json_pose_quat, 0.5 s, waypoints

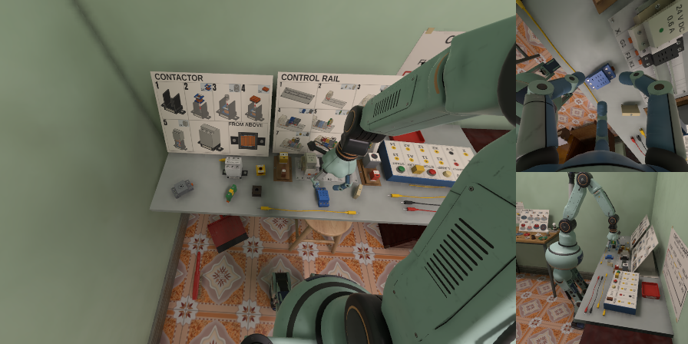R 352 3 95, -5 7 -100, 48 -87 -9, 57, tips 0 -37 146, 32 19 146, -31 18 146. Base. Camera 39 213 673, 51 2 -86, 4 -100 0
{"arm": {"position": [0.352, 0.003, 0.095], "rotation": [0.042, -0.968, -0.249, 0.014], "gripper": 0.057, "thumb": [0.000, -0.037, 0.146], "index": [0.032, 0.019, 0.146], "middle": [-0.031, 0.018, 0.146]}, "base": [0.000, 0.000, 0.000]}

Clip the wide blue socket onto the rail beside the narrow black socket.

{"arm": {"position": [0.333, 0.008, 0.066], "rotation": [0.052, -0.998, -0.036, 0.004], "index": [0.031, 0.018, 0.146], "middle": [-0.032, 0.019, 0.147]}}
